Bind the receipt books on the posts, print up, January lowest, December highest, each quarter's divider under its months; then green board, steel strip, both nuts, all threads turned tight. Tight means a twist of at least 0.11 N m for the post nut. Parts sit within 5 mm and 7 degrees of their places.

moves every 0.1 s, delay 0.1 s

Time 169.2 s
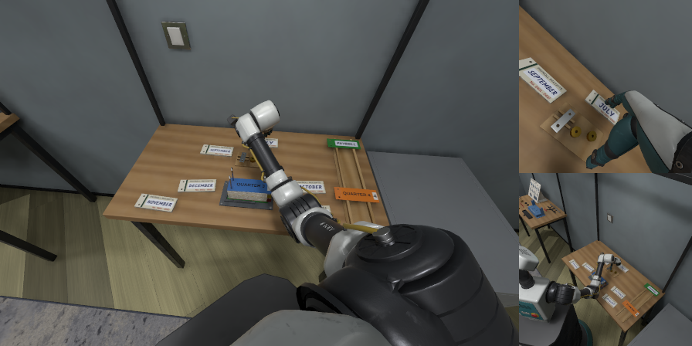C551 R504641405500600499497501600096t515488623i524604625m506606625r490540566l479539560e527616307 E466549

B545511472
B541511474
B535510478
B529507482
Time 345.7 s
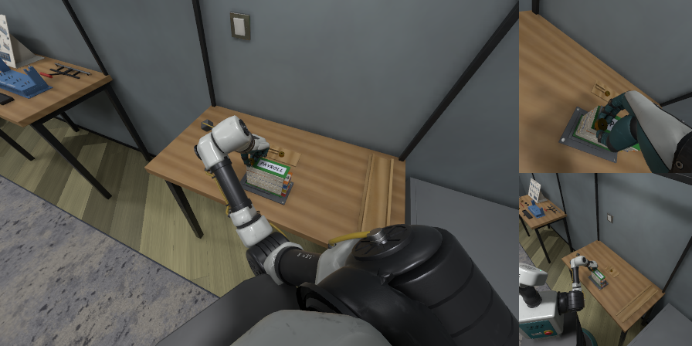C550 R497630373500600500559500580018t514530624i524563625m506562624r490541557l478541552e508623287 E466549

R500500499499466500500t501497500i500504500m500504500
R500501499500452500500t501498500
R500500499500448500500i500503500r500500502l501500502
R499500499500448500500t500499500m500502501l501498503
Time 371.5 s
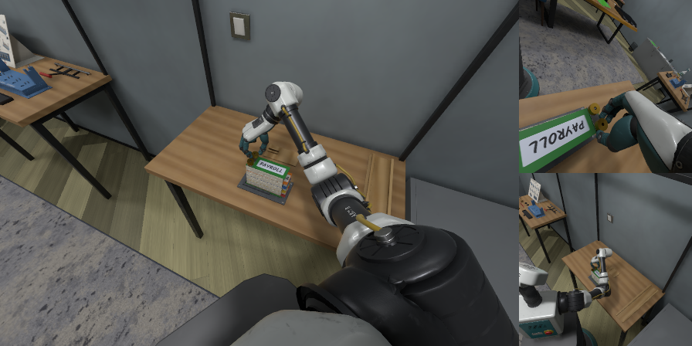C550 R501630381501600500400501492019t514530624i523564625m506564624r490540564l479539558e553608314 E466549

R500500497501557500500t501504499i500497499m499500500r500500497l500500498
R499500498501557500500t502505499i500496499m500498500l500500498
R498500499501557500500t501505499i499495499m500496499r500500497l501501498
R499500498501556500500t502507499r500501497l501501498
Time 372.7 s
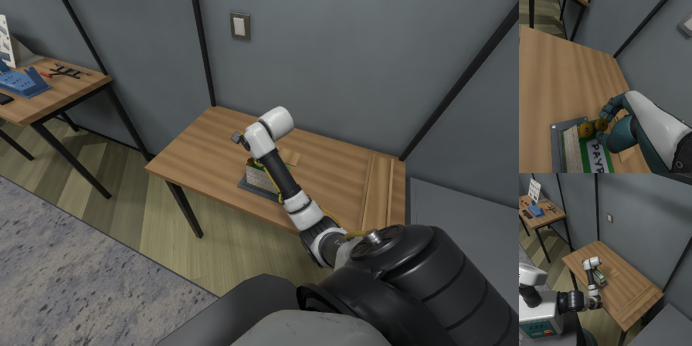C550 R501630381501600500446500584025t514527624i524567625m506567624r490539560l479539555e550620301 E466549

R498500499499443501500t501499500i500501500m500501501
R498499499499441501500t501504501i499495500m500497501r500501506l500500505
R498499498499440501500m500495500
R498498498499443501500
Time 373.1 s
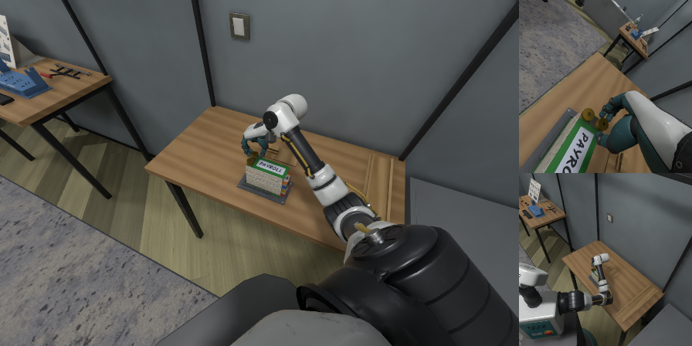C550 R501630382502600500402501521023t515528624i524566626m506566625r490540564l478539558e554610312 E466549

R498499498500462501500t500503499i500498499m500499499r500500501l501500500
R499499497500488501500t500507498i500496499m500498499r500500498l501500498
R501500497500520500500t500510497m500498499r500500497
R502500498500544500500t500507497m500499499l501500497
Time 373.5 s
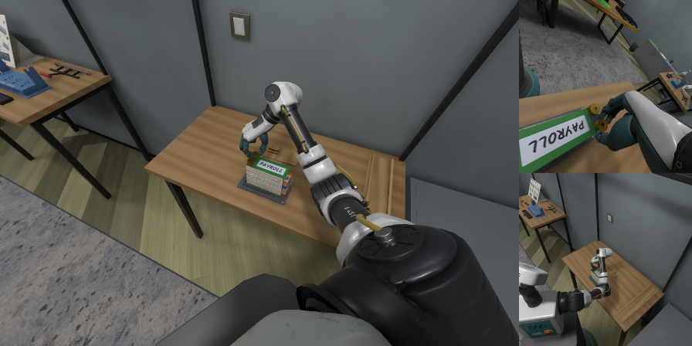C550 R501630381500600500402500482019t515530625i524564625m506563624r490540565l479539559e551607315 E466549

R501500498501556500500t501507498i499496499m500498500r500500497
R500500497501558500500t503506498i499495498m500497499r500500497l500500497
R499500497501557500500t503507499i499493498m500495499
R498500498501557500500t503508498r500500497l500500498
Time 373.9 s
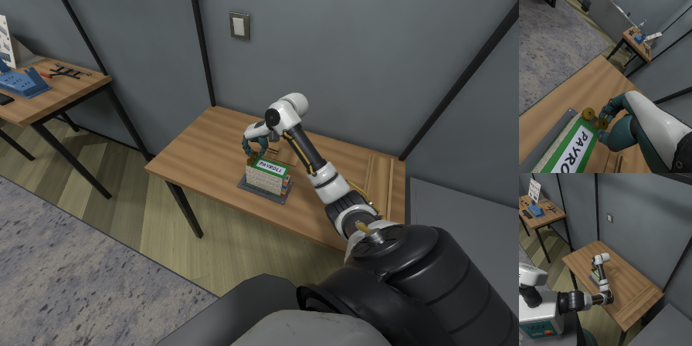C550 R501630381500600500416501554017t514532623i524565625m506563625r491540561l479539555e555616304 E466549

R498500498501555500500t503509498m500495498l500501498
R499500497501554500500t503509498l500500498
R499500497500541499500t501504499i499498499m500499499l501500500
R498500498500521499500t500499500i500501500m500501500r500500501l500499501
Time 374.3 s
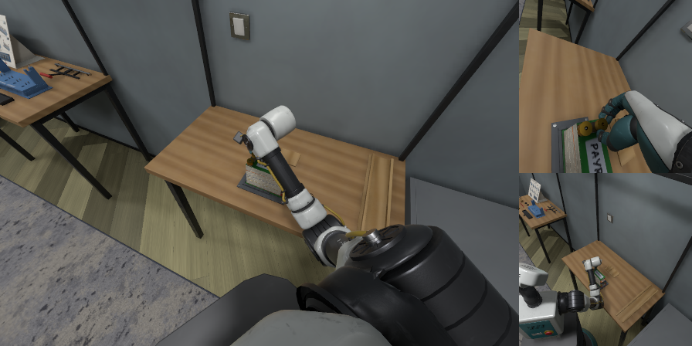C550 R501630381499600500475500597017t514531624i524564625m507562624r491540559l479540553e536625295 E466549

R499500499500493499500t500497500i500503500m500503500
R499500499500467499500t501496500i500504500m500504500l500500501
R500500499500451499500r500500501
R500500499500445500500m500503500
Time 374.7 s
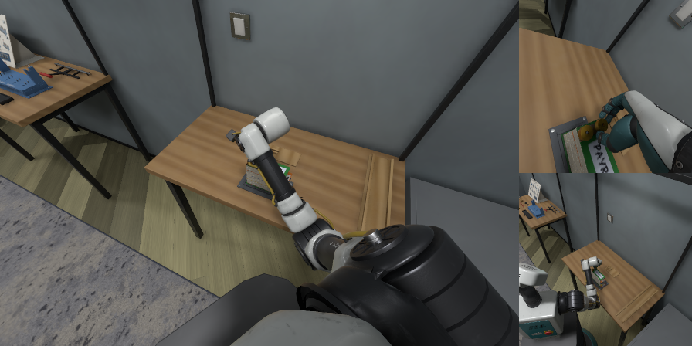C550 R501630381501600500458500591024t514528624i524567625m507565625r491540560l479539554e546622299 E466549

R499500499499444500500t500499500r500500502l500500502
R498500499499442500500t500498500r499501504l500500503
R498500499499440501500t501504501i500495500m500496501r499500505l500500505
R499500499499439501500m500496501
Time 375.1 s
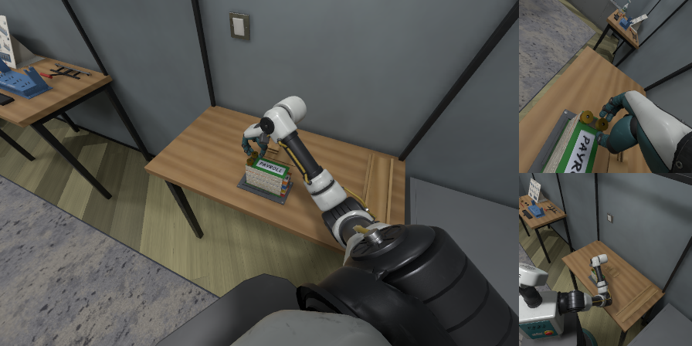C550 R500630382502600500406502535027t514526624i524568625m507568625r490540563l479539557e555611310 E466549

R499499498500448502500i499495500m500496500r500500502
R498498497500469502500t500503499i499498499m500499499
Rt500507498i499497499m500498499r500500498l500500498
Rt501511497i499497499m500497499r500500497l501500497
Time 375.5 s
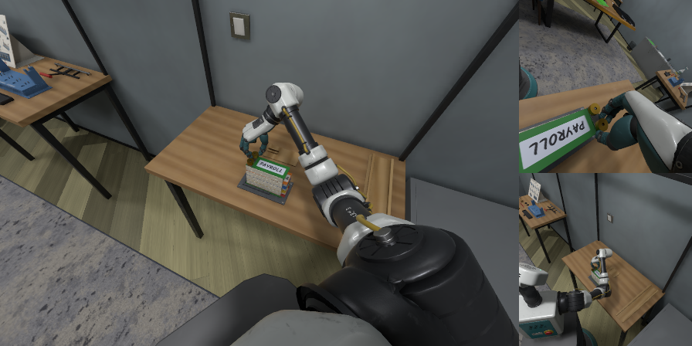C550 R500630381500600500402500478020t515529625i524564625m507563625r490540566l479539560e549606317 E466549

Rt501511497i500497499
R499500498500502499500t501512497i500494499m499496499r500500497l501501497
R499500498500518499500r500500497
R500500498500540499500l500500498
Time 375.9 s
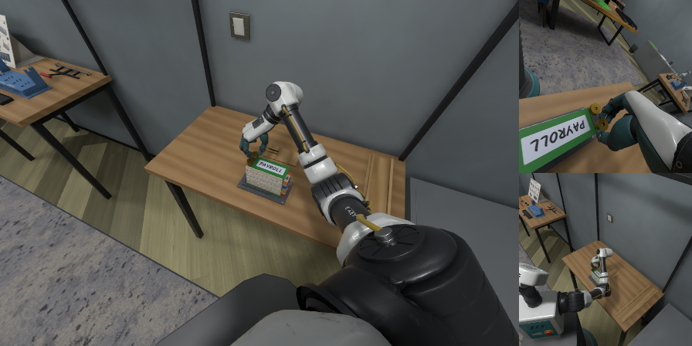C550 R500630381500600500402500480017t515531624i524563625m506562625r490540562l479540556e549607316 E466549

R501500498501554500500t502510497i499495499m500497499r500500497l500500498
R501500498501558500500t503508498i499496499m500498499l500500498
R500500498501558500500t503506498i499497499r500501497l500501498
R499501498501557500500t502504499m500498499l500501498
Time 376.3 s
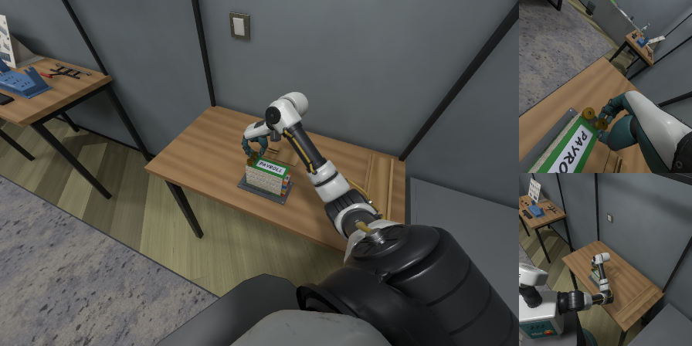C550 R501630382500600500414501550017t514532624i524564626m506563625r490540559l479540554e556616305 E466549

R499501498501555500500r500502499l500501499
R499500498500553500500t501506499i499496499
R499500498500544499500t501503500i499498500m500499500
R499500498500526499500t500501500i500501500m500501500r500499500
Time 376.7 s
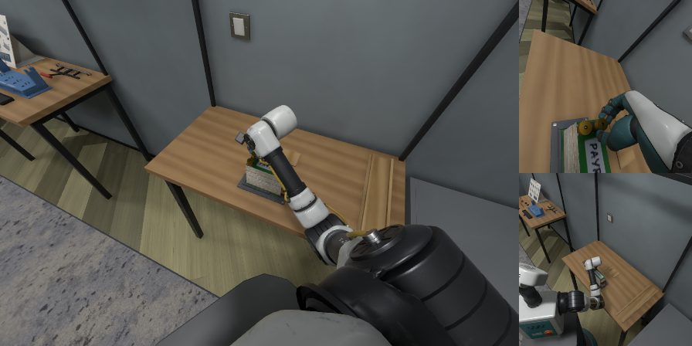C550 R501630381499600500471500596018t514531624i524564625m506562624r490542558l478541552e536625296 E466549

R499500498500499499500t500498500i500503500m500503500
R499501499500471499500t501496500i500505500m500505500
R500501499500453499500i500504500
R500501498499446499500r500500501l500499501
